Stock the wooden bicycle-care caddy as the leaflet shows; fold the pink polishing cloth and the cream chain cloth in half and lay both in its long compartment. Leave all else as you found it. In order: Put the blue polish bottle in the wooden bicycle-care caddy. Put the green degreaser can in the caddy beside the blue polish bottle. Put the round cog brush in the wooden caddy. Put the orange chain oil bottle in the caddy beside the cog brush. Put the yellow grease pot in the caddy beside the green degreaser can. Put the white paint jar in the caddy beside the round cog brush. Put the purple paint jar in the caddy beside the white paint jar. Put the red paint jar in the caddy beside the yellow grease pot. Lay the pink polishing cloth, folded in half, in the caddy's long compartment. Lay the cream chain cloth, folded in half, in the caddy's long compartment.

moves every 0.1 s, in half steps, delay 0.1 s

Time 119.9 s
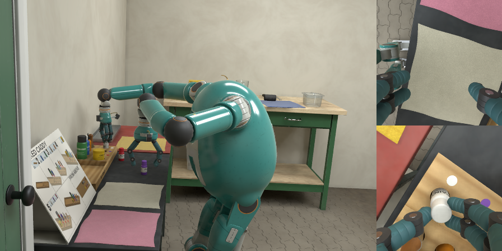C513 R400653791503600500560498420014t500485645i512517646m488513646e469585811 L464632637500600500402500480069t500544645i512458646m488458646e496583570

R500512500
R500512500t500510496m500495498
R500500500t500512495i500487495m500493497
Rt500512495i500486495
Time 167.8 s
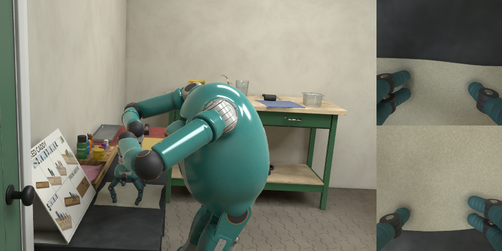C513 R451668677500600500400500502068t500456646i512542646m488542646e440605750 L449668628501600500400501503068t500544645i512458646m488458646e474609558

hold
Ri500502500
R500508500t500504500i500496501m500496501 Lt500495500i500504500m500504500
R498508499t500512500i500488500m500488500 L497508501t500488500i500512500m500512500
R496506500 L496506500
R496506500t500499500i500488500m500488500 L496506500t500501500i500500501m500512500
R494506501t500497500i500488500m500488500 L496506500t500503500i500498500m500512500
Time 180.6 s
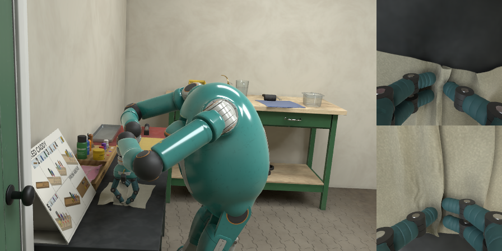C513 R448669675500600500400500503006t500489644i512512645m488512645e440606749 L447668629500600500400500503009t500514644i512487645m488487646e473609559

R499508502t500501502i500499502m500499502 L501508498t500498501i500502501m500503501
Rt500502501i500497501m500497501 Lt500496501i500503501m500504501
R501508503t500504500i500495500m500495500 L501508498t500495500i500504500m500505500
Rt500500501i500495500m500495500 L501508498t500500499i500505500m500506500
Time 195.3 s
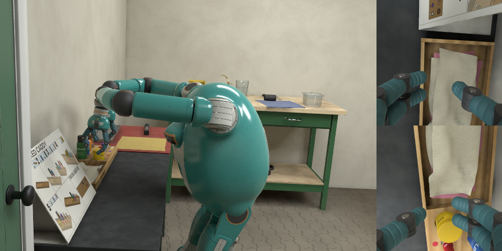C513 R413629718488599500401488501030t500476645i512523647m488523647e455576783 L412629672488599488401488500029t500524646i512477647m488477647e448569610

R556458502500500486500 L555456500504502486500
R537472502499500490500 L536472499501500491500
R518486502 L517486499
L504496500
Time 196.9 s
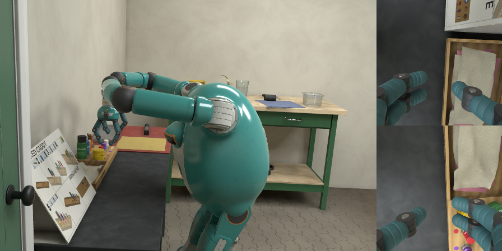C513 R422622718495600500400495501030t500476645i512523647m488523647e457571785 L421622672495599491400495501029t500524646i512477647m488477647e448566607

done
